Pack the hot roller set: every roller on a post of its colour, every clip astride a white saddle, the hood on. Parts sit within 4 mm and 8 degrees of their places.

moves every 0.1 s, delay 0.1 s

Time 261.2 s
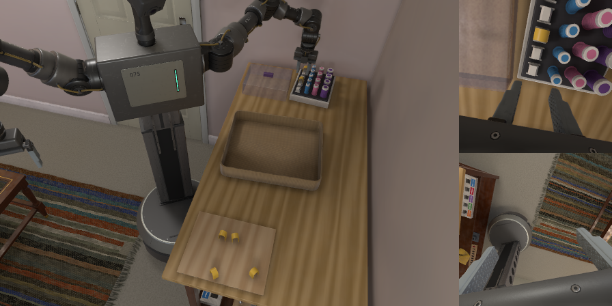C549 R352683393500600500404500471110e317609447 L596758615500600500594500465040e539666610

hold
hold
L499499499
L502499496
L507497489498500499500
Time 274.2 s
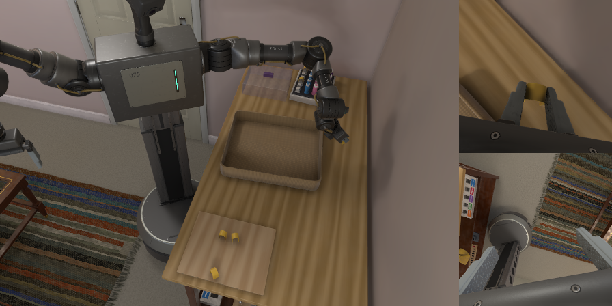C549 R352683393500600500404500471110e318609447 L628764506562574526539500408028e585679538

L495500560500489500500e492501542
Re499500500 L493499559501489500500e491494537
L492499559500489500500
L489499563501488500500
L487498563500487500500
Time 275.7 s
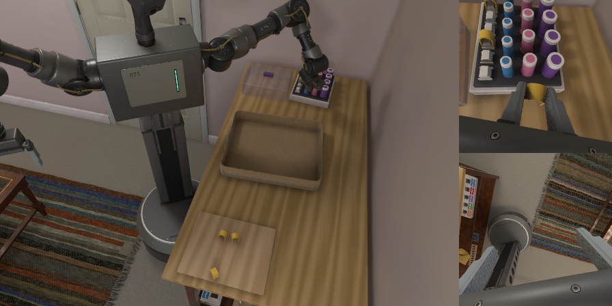C549 R352683393500600500404500471110e318609447 L610764596536574557585500447028e565661585

L479499554500489500500e481493520
L481501547500491500500e484497517
L485502537500493500500
L490504525500495500500
L494504514500497500500
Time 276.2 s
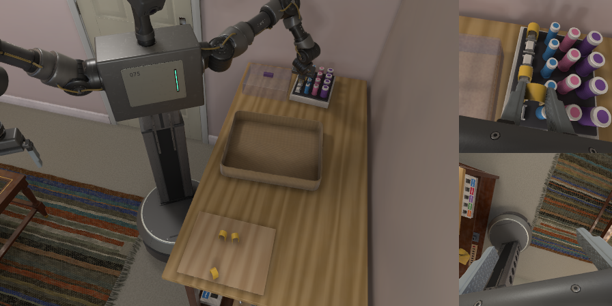C549 R352683393500600500404500471110e317609447 L601764619526574562592500461028e557658594

L497502504500498500500
hold
hold
L499499500
hold
hold
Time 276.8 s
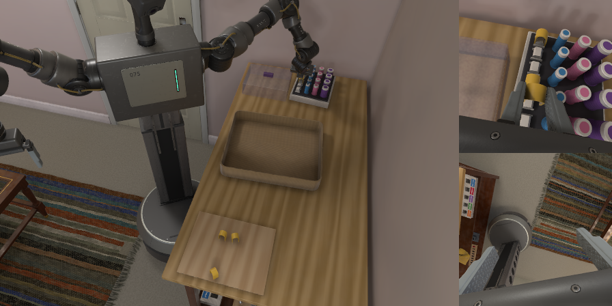C549 R352683393500600500404500471110e317609447 L599766624523574563594500465028e556659595

hold
L499500499
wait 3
L498504500
L497511500
L497519500
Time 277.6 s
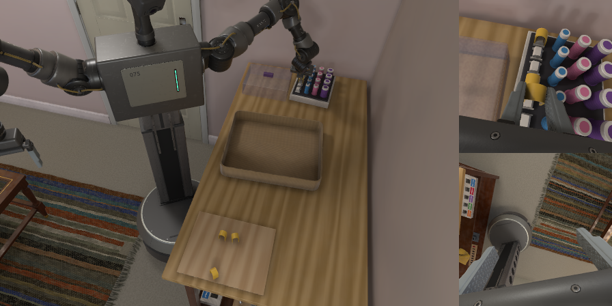C549 R352683393500600500404500471110e317609447 L599766624523574563594500465028e557659595

L499524500
L500524500
L499520500e505517497
L498514500
L499511500
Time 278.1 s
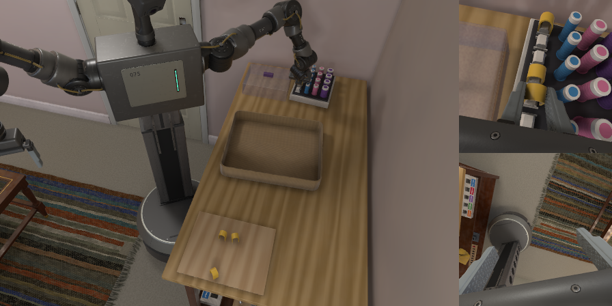C549 R352683393500600500404500471110e318609447 L599777624523574563594500465028e560667593

L499509500
L499507499
L499504499
hold
hold
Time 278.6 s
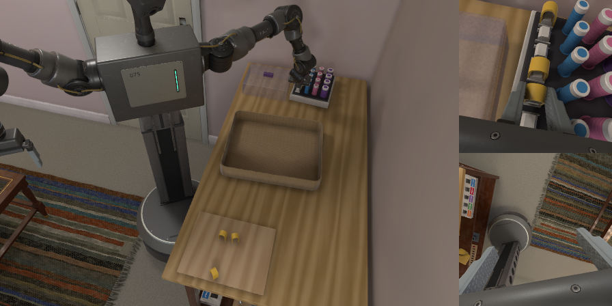C549 R352683393500600500404500471110e318609447 L599781624523574563594500465028e562671592

hold
L499501500499500500510
L499501500499500500509
hold
hold
L499498500
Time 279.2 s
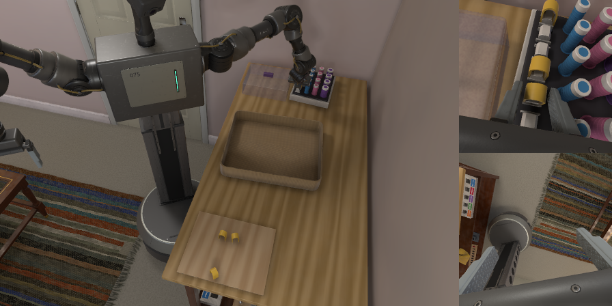C549 R352683393500600500404500471110e318609447 L599782624523575562594500465037e562671592

L499492500
L499486500
L498488501
hold
hold
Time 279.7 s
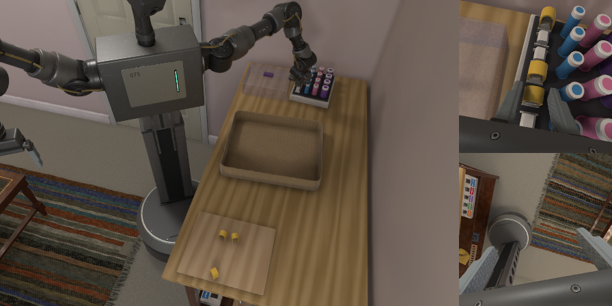C549 R352683393500600500404500471110e318609447 L599778624523575562594500465037e560668593

hold
hold
hold
L499483500
L499467499
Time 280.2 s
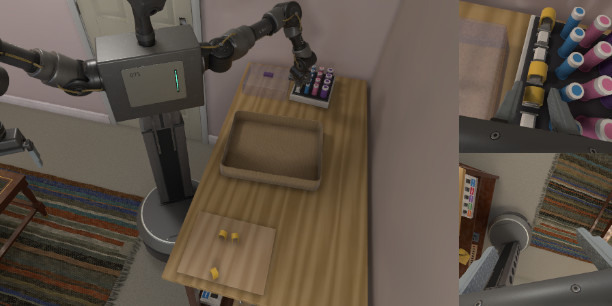C549 R352683393500600500404500471110e318609447 L599778624523575562594500465037e560668593

L499463498501502500500
R497501500 L500473492500504500500e491482505
L502483477500509500500e495488502
L505490462499514500500e500492498
L507496449499518500500e506494492
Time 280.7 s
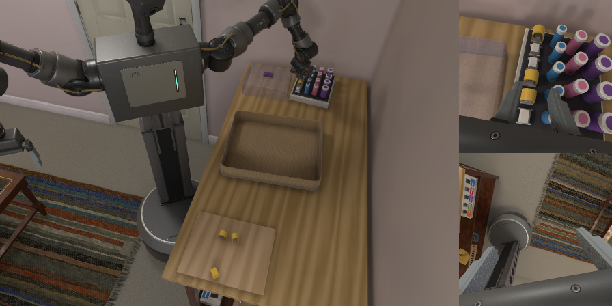C549 R352683393500600500404500471110e318609447 L599765620527575561592500460037e556658595

L508499444499519500500e509498490
L507500442499520501500e511503489
L506499442499521501500e511502488
L506500441499521501500e511505489
L505500441499521500500e512507488
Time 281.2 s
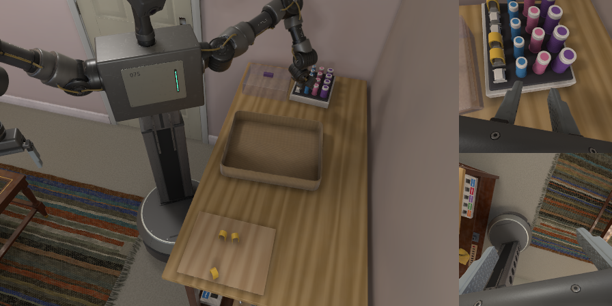C549 R352683393500600500404500471110e318609447 L603764593544576548574500432037e560656590

L505500440499520500500e512508488
L504500441500520501500e513509486
L503500441500520501500
L502500440499521501500
L500499441499520501500
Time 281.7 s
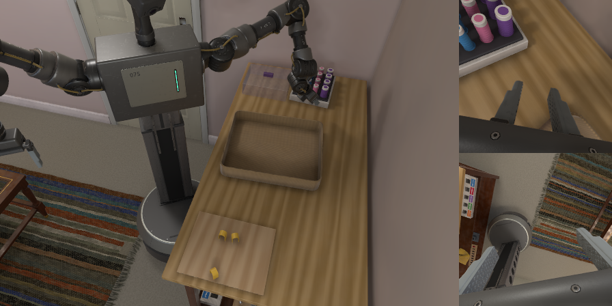C549 R352683393500600500404500471110e318609447 L606764563557577529545500411037e567661584

L499499441499520501500
L497500441500520501500e511515485
L496500441500521501500e511515485
L495499440499521500500
L494499442500520501500
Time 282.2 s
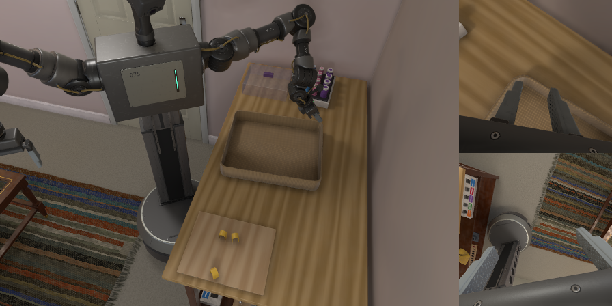C549 R352683393500600500404500471110e318609447 L606764533562579507511500401037e573667575

L492499441500520501500
L490499441500520501500
L488500441499520501500
L486500441500521501500
L484499443500521501500
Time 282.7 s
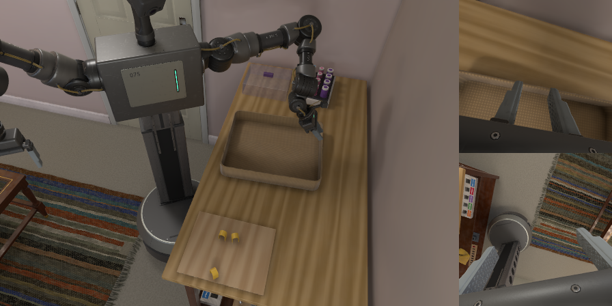C549 R352683393500600500404500471110e318609447 L602764504559580486476500403037e579673564

L482499444500520501500
L480499444500520501500
L478499444500520501500
L476499445500521501500
L474499446500521501500
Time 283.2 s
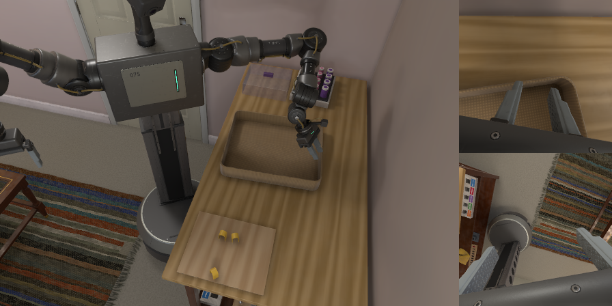C549 R352683393500600500404500471110e318609447 L594764475549581467444500417037e583680551

L472499448500520500500
L470499450501520500500e503511464
L469500452501520501500e502508464
L468499452501520501500
L465500453501520501500
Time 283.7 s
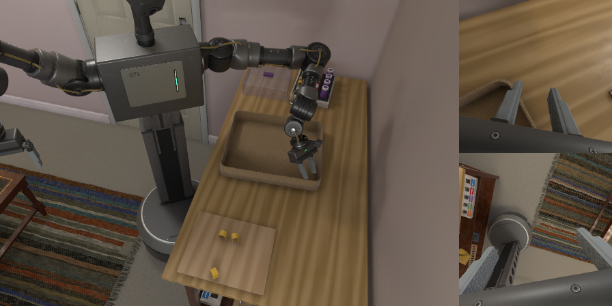C549 R352683393500600500404500471110e318609447 L580764449534582453419501442037e585686534

L463499454500521501500
L462499455500521500500
L461499455500521500500
L460499458501520500500
L459499459501520501500
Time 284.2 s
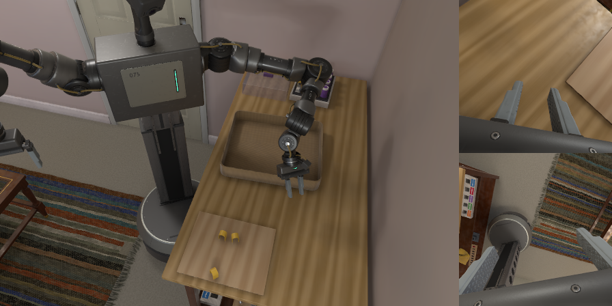C549 R352683393500600500404500471110e318609447 L562765425515583446403500474037e583691515

L458499460501520500500e488505458
L458499461501520500500e486502457
L456499461501520500500
L456500463501520500500
L455500464501520500500
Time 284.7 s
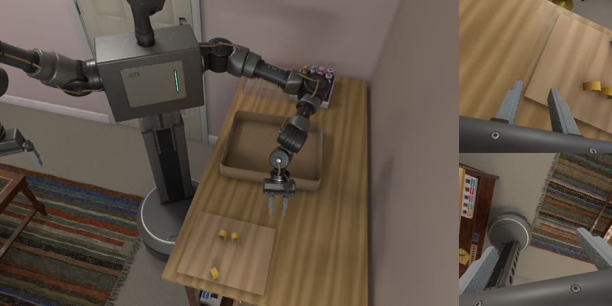C549 R352683393500600500404500471110e318609447 L542765405495584446400500509037e577693494

L455499465501520500500
L454499465500521500500
L454499466500520499500
L454499467501520499500
L453499467501520499500
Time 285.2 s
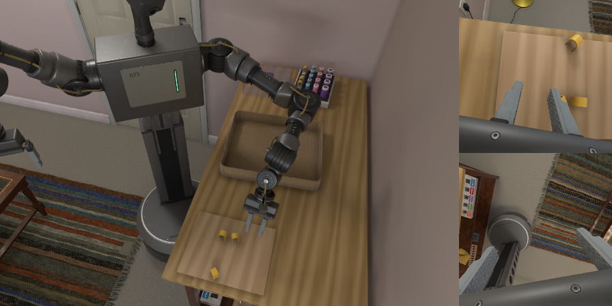C549 R352683393500600500404500471110e318609447 L520765386477585452410500543037e565694472

L454503468501520500500
L454507468500520499500
L456513469500520499500
L459520473500520499500
L466527479501518499500
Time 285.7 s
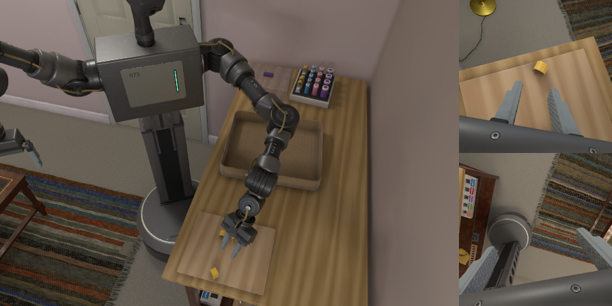C549 R352683393500600500404500471110e318609447 L497768370463586465430500572037e542693451

L476528485500515499500
L487524492500510499500
L496516497499506500500
L501507499499503500500
L502503501
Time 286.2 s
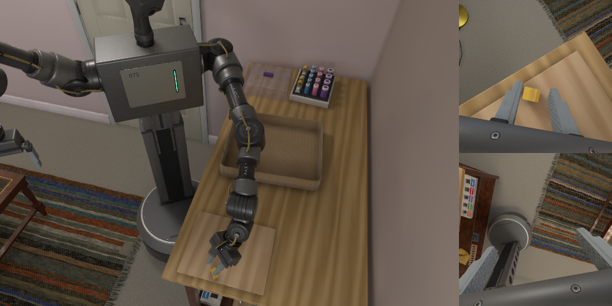C549 R351683393500600500404500471110e318609447 L486780362457587475449500586037e517698440

hold
hold
hold
L499505501500500500504
L500511501500501500500
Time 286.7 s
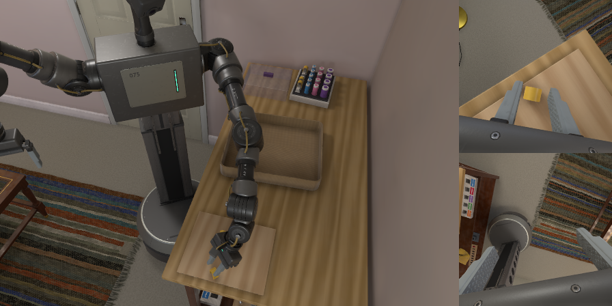C549 R352683393500600500404500471110e318609447 L486781362456586475450500587037e516698440

L500519501
L500522501
L499520501
L499514501
L500506500500500499500
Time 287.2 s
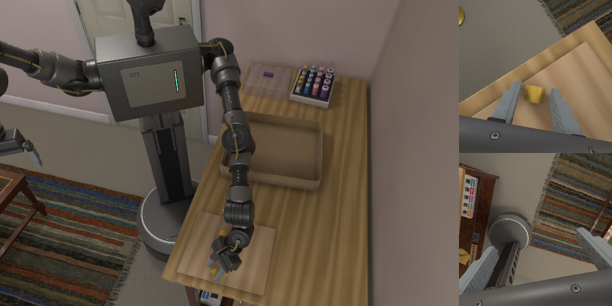C549 R352683393500600500404500471110e318609447 L486789363456586476451500587041e507704440

hold
hold
hold
hold
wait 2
L500499502
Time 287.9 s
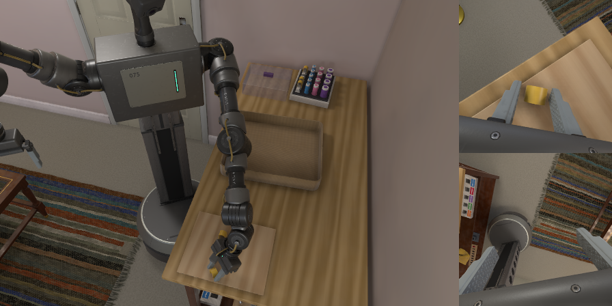C549 R352683393500600500404500471110e318609447 L486791362457587476451500587041e505706440

hold
hold
hold
L499500501500500500483
hold
hold
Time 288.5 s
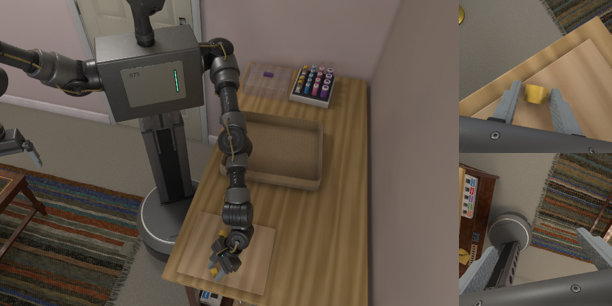C549 R352683393500600500404500471110e318609447 L486791362457587476451500587041e505706440

L500499501
hold
hold
L500496502500499500494
L500490502500496500500
L503479503500492500500
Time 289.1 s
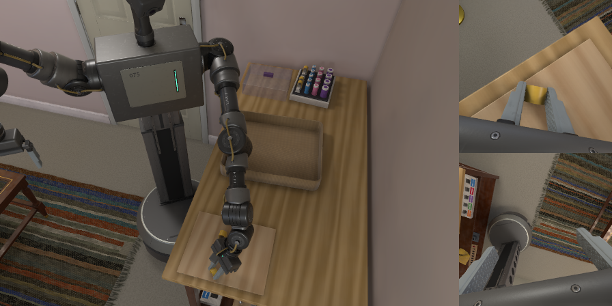C549 R352683393500600500404500471110e318609447 L486791363457587476451500587028e506705440

L508467505500488500500
L515458509500485501500
L522455516500482501500
L527460523500481500500
L533466527500480500500
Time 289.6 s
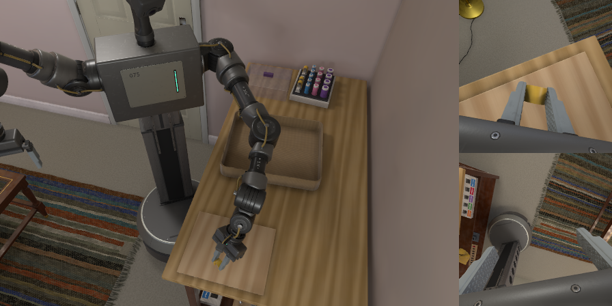C549 R352683393500600500404500471110e318609447 L492775366463587467433500574028e533699447

L536476530500480500500
L540485533500480501500
L541494535500481501500
L543498536500480500500
L543499537500480500500
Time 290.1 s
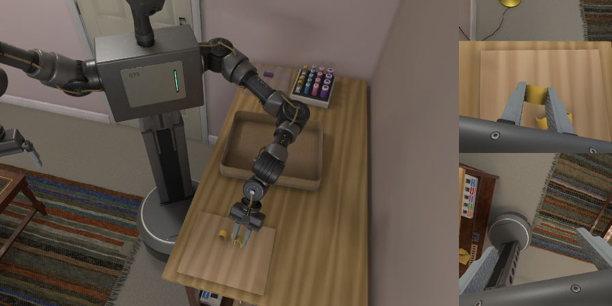C549 R352683393500600500404500471110e318609447 L511764380477586455411500546028e557697465

L543500537501480500500
L542500538501480500500
L541500538500480500500
L541500539500480500500
L541500540500480500500
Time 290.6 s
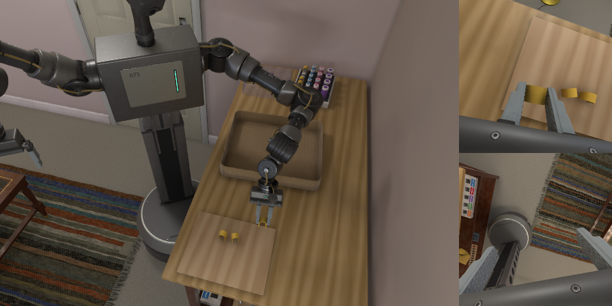C549 R352683393500600500404500471110e318609447 L532764399494586450401500513028e572697484

L540499540500480500500e517491536
L539500542500480500500
L538500542501480500500
L537500544501480500500
L536499544500480499500
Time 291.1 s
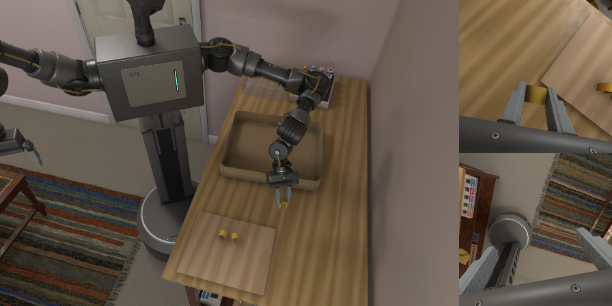C549 R352683393500600500404500471110e318609447 L553764419511587451402499478028e580694503

L535500546500479499500
L533500546500480500500
L532499547500480500500
L532499549501480500500
L529500550501480500500
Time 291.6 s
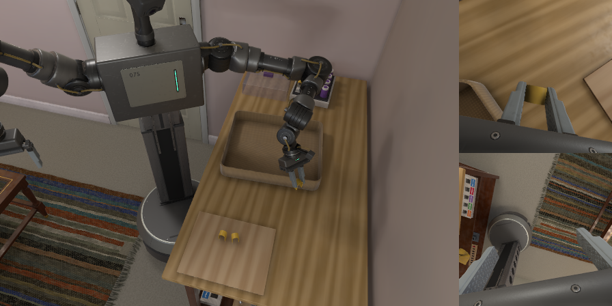C549 R352683393500600500404500471110e318609447 L571764442527586458416500446028e584690522

L528500550500480500500
L526500552500480500500
L524499552500480500500
L523499554501479500500
L520500554501479500500
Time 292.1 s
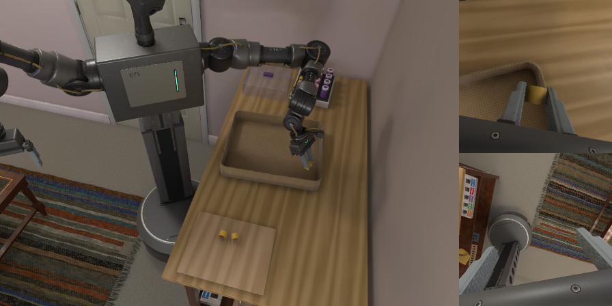C549 R352683393500600500404500471110e318609447 L585764467540587470440499420028e585684540

L519500554500480499500
L517500555500480499500
L515499556500480500500
L513499557500480500500e491485532
L511499557500480500500e490486531
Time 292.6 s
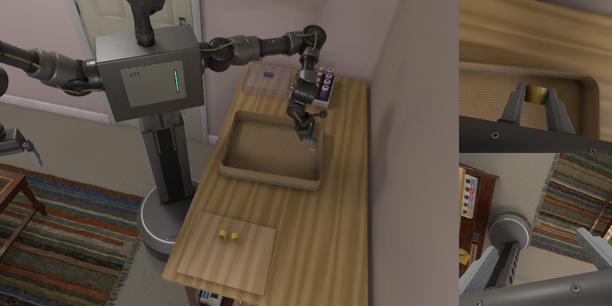C549 R352683393500600500404500471110e318609447 L594764495548587486472500404028e582676556

L509499556500480500500e489486529
L508499557501480500500
L507500557501480500500
L505500558500479500500
L503499557500480500500
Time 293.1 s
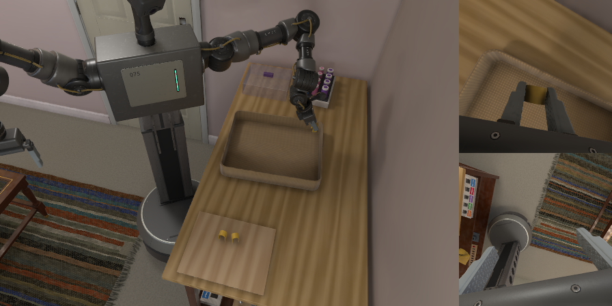C549 R352683393500600500404500471110e318609447 L599764523550587503507500400028e576668570

L502498558500480500500e482485527
L501499558500480500500
L499499557500480500500
L498499558500479500500
L497499558500479500500e482489520
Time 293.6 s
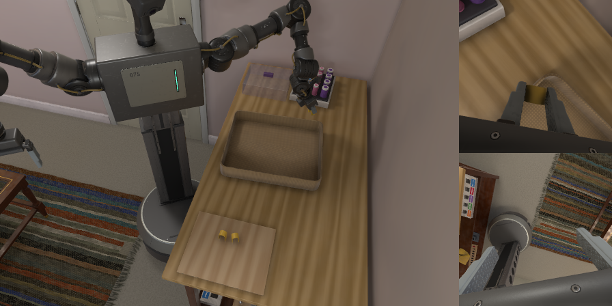C549 R352683393500600500404500471110e318609447 L601764552546587520541500409028e567660583

L497499558500480500500e480492522
L496499558500480500500
L495499557500480500500
L494499557501480500500
L494499556501480500500e485497514
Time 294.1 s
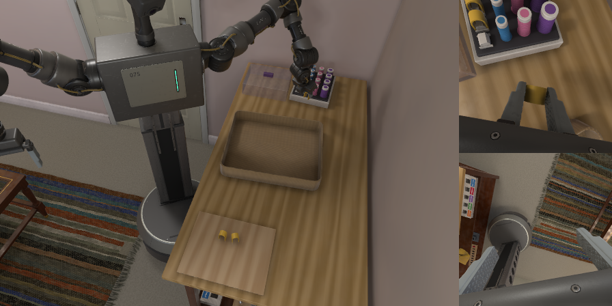C549 R352683393500600500404500471110e318609447 L599764581536587535570500429028e558655593

L494499557500480500500e484500515
L493500553500481500500e486501513
L493501550500482500500
L494502539500486500500
L497503526500490500500
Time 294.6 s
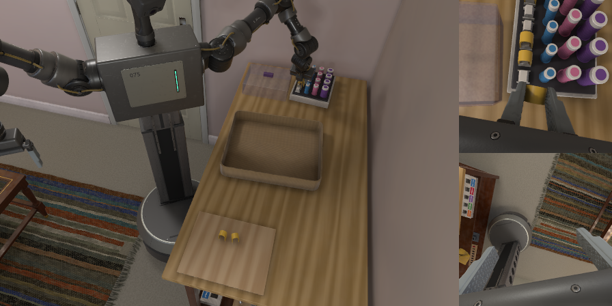C549 R352683393500600500404500471110e318609447 L596764608522587545590500456028e550654599

L498503513501494500500
L499502505
hold
hold
hold
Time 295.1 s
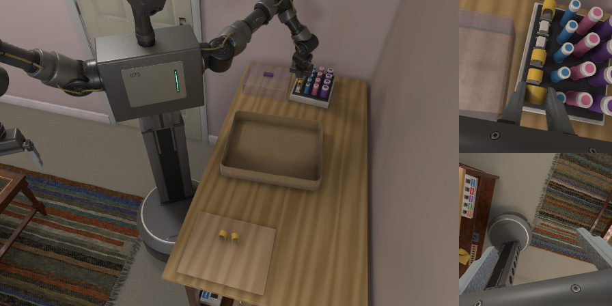C549 R352683393500600500404500471110e318609447 L596766616517586547594500465028e550656600

hold
hold
L498499499
hold
hold
